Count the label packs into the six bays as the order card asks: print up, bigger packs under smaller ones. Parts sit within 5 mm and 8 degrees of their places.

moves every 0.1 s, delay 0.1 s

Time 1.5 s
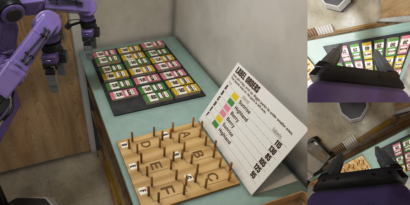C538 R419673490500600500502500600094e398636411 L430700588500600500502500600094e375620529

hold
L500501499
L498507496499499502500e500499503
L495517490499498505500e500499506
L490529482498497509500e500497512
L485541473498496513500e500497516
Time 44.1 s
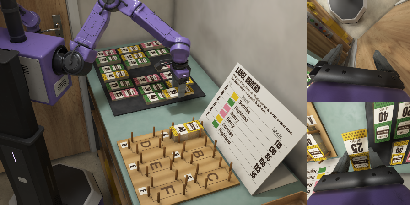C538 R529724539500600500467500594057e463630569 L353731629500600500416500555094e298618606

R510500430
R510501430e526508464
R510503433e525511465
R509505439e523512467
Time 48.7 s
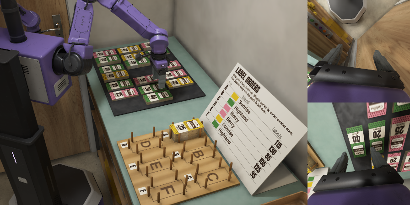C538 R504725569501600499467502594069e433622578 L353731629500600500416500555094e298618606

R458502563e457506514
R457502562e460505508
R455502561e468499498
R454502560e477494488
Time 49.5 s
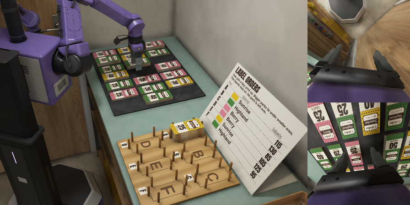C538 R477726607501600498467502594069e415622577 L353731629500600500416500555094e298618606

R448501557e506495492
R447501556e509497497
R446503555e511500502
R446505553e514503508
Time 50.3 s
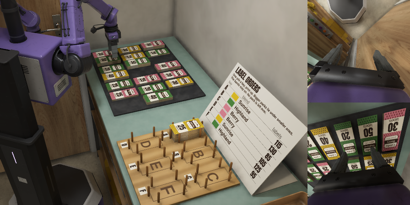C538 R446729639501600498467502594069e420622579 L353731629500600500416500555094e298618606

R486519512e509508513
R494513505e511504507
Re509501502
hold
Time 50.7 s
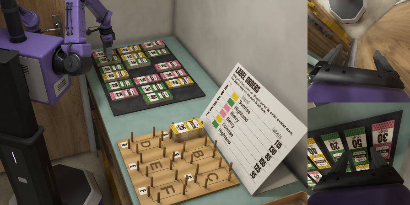C538 R439736645500600499467501594069e423626584 L353731629500600500416500555094e298618606

hold
hold
R499505499
R499510497
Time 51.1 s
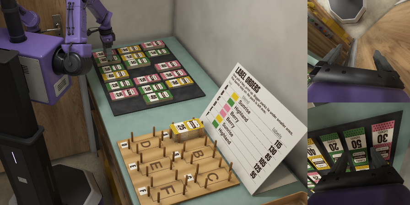C538 R439736645500600499467501594069e424626584 L353731629500600500416500555094e298618606

R499515497
R499517498
R499517499
R499515500
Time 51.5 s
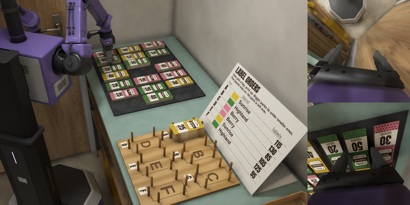C538 R439741644500600499467501594069e424628587 L353731629500600500416500555094e298618606

R500512500
R500508500
hold
hold
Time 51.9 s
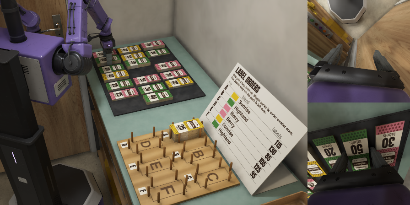C538 R439745644500600499467501594069e425629588 L353731629500600500416500555094e298618606

hold
R500500500500500500460
R500500500500500500460
R500500500500500500460
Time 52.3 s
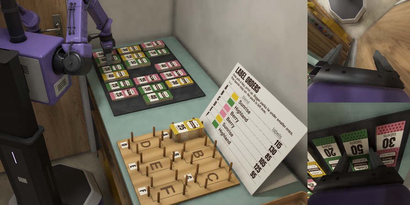C538 R439745644500600499467501594057e425629588 L353731629500600500416500555094e298618606

R500500500500500500490
R500498500500500500490
R500490500500500500490
R501479499
R505464495
R510452487
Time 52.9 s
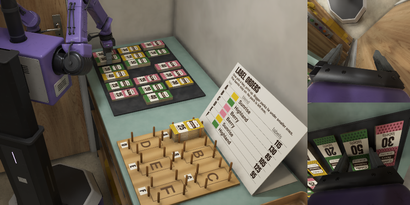C538 R439743644500600499467501594057e424628587 L353731629500600500416500555094e298618606

R520451475
R529456462500500500500
R538469451
R542480446
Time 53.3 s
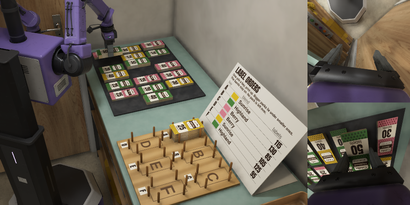C538 R445727636500600500467500594057e426619571 L353731629500600500416500555094e298618606

R542491444e494489470
R540496445e465497490
R540498445e451503503
R540498444e458505508
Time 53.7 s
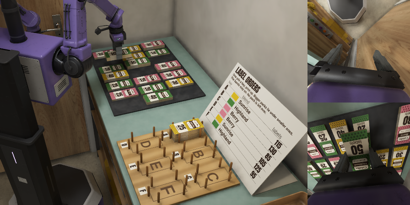C538 R459723618499600500467500594057e420616564 L354731628500600500416500555094e298618606

R541498443e478504504
R543499440e495500500
R544500439e507498496
R543500438e512498497
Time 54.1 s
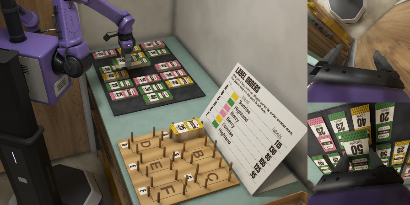C538 R470723603499600500467500594057e415617565 L353731629500600500416500555094e298618606

R541500438e518497495
R540500437e519499500
R540500437e521501507
R540500437e522505516
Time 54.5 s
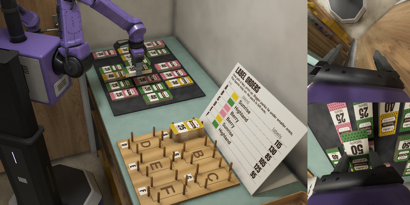C538 R485723581499600501467499594057e423616563 L353731629500600500416500555094e298618606

R540500437e526508521
R539499437e532511522
R539499436e538513521
R539499435e543511511
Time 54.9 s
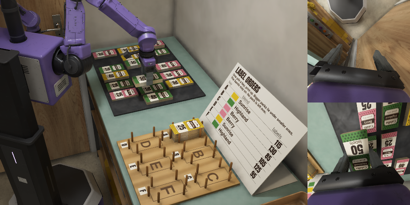C538 R497723561499600501467499594057e432618569 L353731629500600500416500555094e298618606

R539499435e546509497
R538500435e549510490
R537500434e549511485
R537499434e548512480
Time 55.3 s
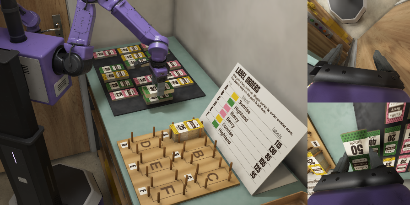C538 R508723544499600501467499594057e443620568 L353731629500600500416500555094e298618606

R536499434e548515479
R536499434e547517476
R535500433e546520474
R535500433e545524473
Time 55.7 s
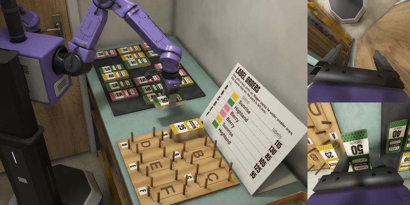C538 R519723523500600500467499594057e459624561 L353731629500600500416500555094e298618606

R534500433e543527470
R534500432e542532469
R533500433e541536468
R533501432e540541465
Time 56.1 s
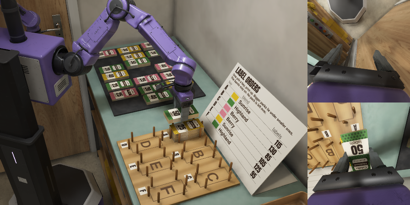C538 R530723502500600500467500594057e473632552 L353731629500600500416500555094e298618606

R531502435e536543463
R529504439e532546462
R523507451e524540467
R516509464e517534476
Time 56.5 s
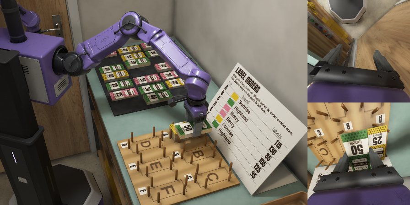C538 R541724479499600500467500594057e487649537 L353731629500600500416500555094e298618606

R510508479e511524486
R504506490e508516495
R502503496
hold
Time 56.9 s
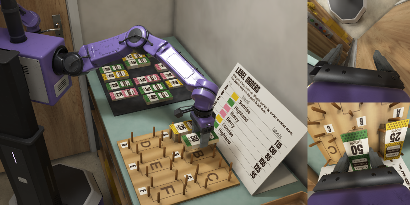C538 R545726472500600500467500594057e490655534 L353731628500600500416500555094e298618606

hold
R500500500
hold
hold
R500503501
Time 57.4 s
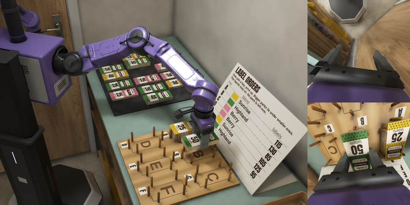C538 R545727472500600499467501594057e490656534 L353731629500600500416500555094e298618606

R500507501
R500514501
R500519500
R500523500
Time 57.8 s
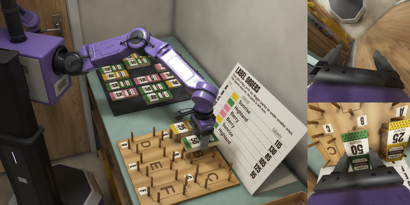C538 R545730472500600499467501594057e490657534 L353731629500600500416500555094e298618606

R499524500
R499525500
R499524500
R500521500
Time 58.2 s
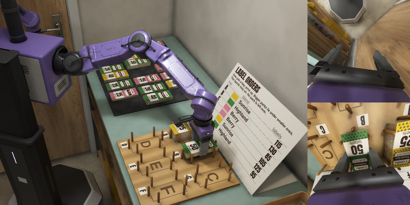C538 R545737472500600499467501594057e491659533 L353731629500600500416500555094e298618606

R500517500
R500511500
R500507500500500500512
hold
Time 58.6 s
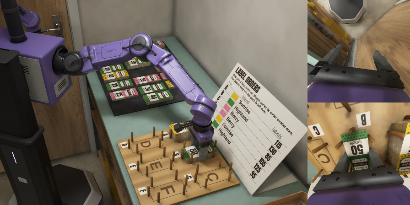C538 R545743472500600499467501594069e492662532 L353731629500600500416500555094e298618606

hold
hold
R500498500
R499490500
R499479501
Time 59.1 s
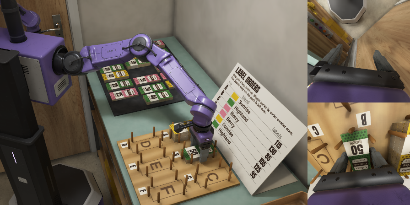C538 R545743472500600499467501594069e492662532 L353731629500600500416500555094e298618606

R497464507
R494454515e492475520
R486454531e487467536
R479462547e483465549
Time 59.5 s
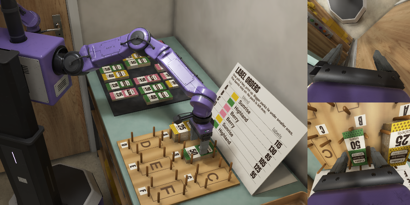C538 R544733474500600499467501594069e491657535 L353731628500600500416500555094e298618606

R474476561e478466558
R471487567e474470561
R470496570e472476560
R469501570e469481558
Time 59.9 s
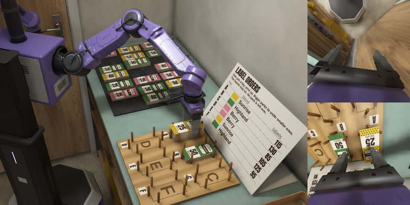C538 R535724495501600499467501594069e482644557 L353731629500600500416500555094e298618606

R469503570e466485556
R469503570e462488553
R469502570e459490550
R469503570e455492547
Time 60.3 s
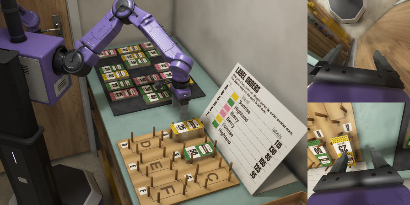C538 R527725515501600499467501594069e474640570 L353731629500600500416500555094e298618606

R469503570e453494544
R469504570e450496540
R469505570e449499536
R470508569e449501532
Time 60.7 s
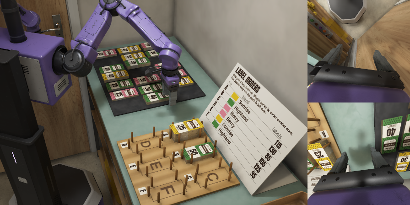C538 R516726540501600499467501594069e455638588 L353731629500600500416500555094e298618606

R471514565e453505528
R474520558e461507523
R481524543e475508516
R488524527e489508510
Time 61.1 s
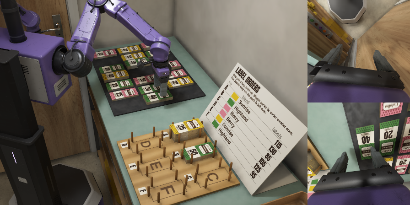C538 R508730557501600499467501594069e443639595 L353731629500600500416500555094e298618606

R495519513
R498512505
hold
hold
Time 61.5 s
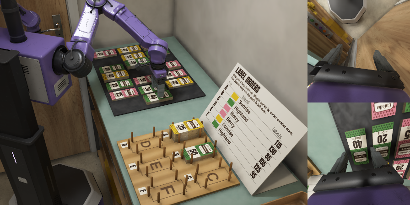C538 R506736562500600499467501594069e441642598 L353731629500600500416500555094e298618606

hold
R500506500
R501512500
R501518500
R500519500
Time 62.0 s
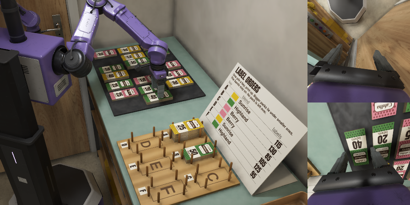C538 R506738562500600499467500594069e442643598 L353731629500600500416500555094e298618606

R500518500
R500516500
R500512500
R500508500e503506503
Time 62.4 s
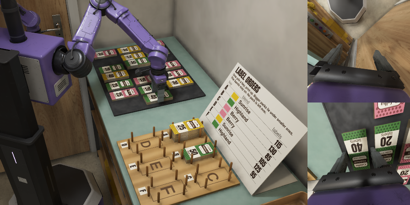C538 R506744562500600499467501594069e445644598 L353731629500600500416500555094e298618606

hold
hold
hold
R500499500500500500460
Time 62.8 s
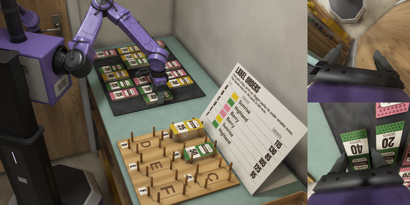C538 R506745562500600499467501594069e445646599 L353731629500600500416500555094e298618606

R500500500500500500460
R500500500500500500460
R500500500500500500490
R500498500500500500490
R500490500500500500490
R500479499
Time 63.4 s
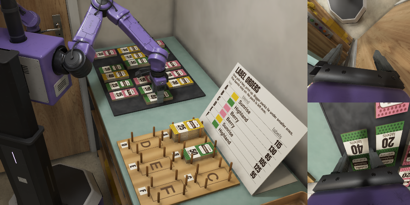C538 R506745562500600499467501594057e445645599 L353731629500600500416500555094e298618606

R503463493
R506452485e491483491
R512451470e503484486
R519457456e518487482
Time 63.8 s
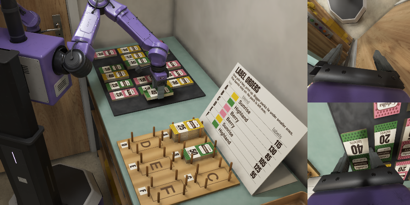C538 R507736561500600500467500594057e442641597 L353731629500600500416500555094e298618606

R524470443e534490476
R528481436e544493471
R529491432e549498467
R529496431e550502463
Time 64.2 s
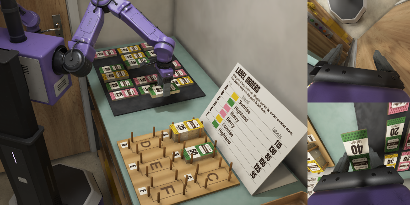C538 R515724542500600500467500594057e455637587 L353731629500600500416500555094e298618606

R529499430e549505460
R529500430e547507457
R530500430e545509453
R530501431e542511451
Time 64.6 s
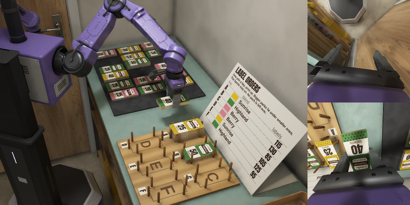C538 R524723520499600500467500594057e470639573 L353731629500600500416500555094e298618606

R529501431e538514448
R529501431e535517445
R529501431e531520442
R530502431e527524441
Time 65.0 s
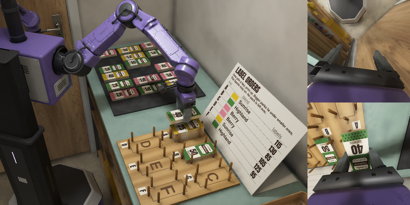C538 R532723501499600500467500594057e480642561 L353731629500600500416500555094e298618606

R528504435
R525506442
R520509455
R514510469
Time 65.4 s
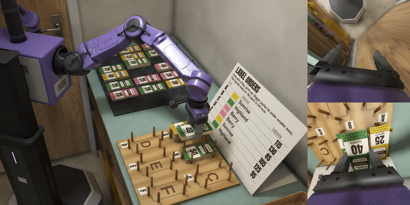C538 R542725478499600500467500594057e488652538 L353731628500600500416500555094e298618606

R508509483
R504506493
hold
hold
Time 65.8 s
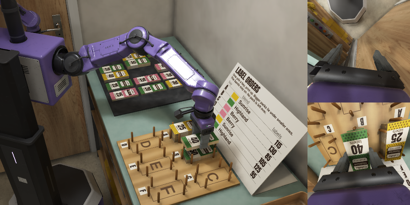C538 R545727472500600500467500594057e490655533 L353731629500600500416500555094e298618606

hold
R500503501
R501507501
R500513501
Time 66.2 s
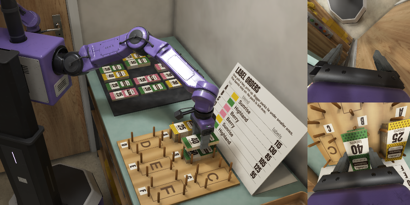C538 R545728472500600499467501594057e490656533 L353731629500600500416500555094e298618606

R500518501
R500520500
R500521500
R500519500
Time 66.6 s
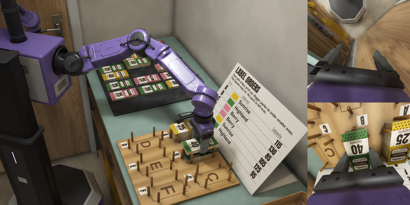C538 R545734472500600500467500594057e491658533 L353731629500600500416500555094e298618606

R500516500
R500511500
R500507500500500500512
hold
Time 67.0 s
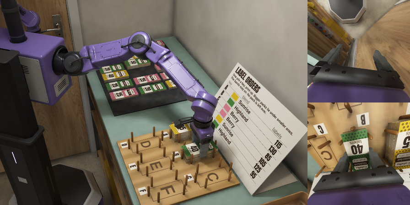C538 R545739472500600499467500594069e491660532 L353731629500600500416500555094e298618606

hold
hold
R499498500
R499490500
R499479502
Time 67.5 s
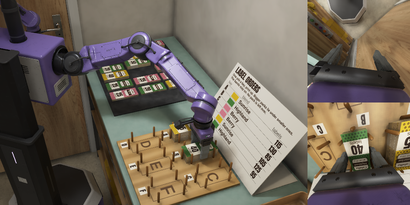C538 R545739472500600499467500594069e491660532 L353731629500600500416500555094e298618606

R497468513e495483516
R495461527
R490465545
R487473560
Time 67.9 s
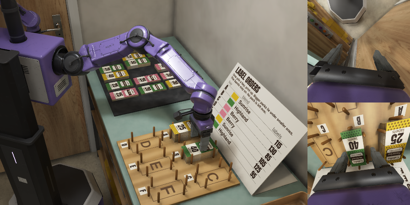C538 R544728478500600499467501594069e489653539 L353731628500600500416500555094e298618606

R485485570
R484493574e477477559
R484498575e475483558
R483501575e473487555
